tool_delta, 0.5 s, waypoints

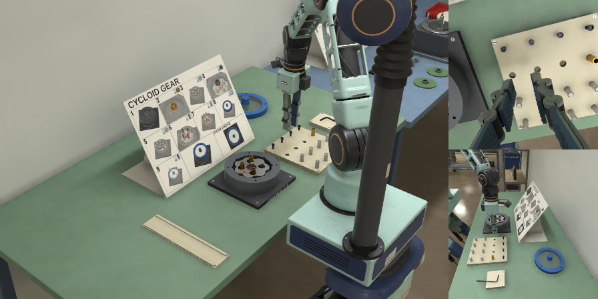R 203 959 1622, 0 100 -1, 62 1 79, 25. Base. Camera 1064, 0 55 84, 100 0 0

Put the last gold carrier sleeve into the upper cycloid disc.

R486619522499500500500
